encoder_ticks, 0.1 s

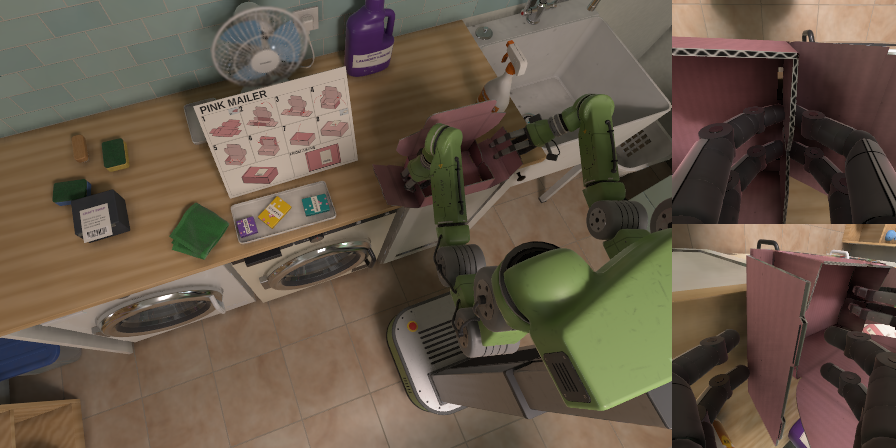R joints 20 -25 87 39 91 -128 -57, 499 -163 984, 17 68 -72, -11 74 67, 72, tips 18 -45 147, 18 42 147, -18 42 147, -18 -41 147. L joints -14 -13 69 54 46 -135 -29, 507 110 930, 8 6 -99, 4 100 7, 0, tips 19 8 145, 18 -6 146, -18 -6 146, -18 8 145. Torso joints 753. Base. Camera 64 549 2021, 34 -14 -93, -34 -94 2
2272,1758,3043,2496,3080,595,1401,72,18,-45,147,18,42,147,-18,42,147,-18,-41,147,1888,1895,2832,2668,2569,509,1718,0,19,8,145,18,-6,146,-18,-6,146,-18,8,145,753,0,0,2048

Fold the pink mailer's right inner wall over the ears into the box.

2271,1747,3047,2515,3061,604,1396,70,18,-43,147,18,42,147,-18,42,147,-18,-42,147,1889,1897,2823,2667,2564,515,1714,0,19,-2,141,16,4,142,-20,7,141,-20,-4,140,753,0,0,2048
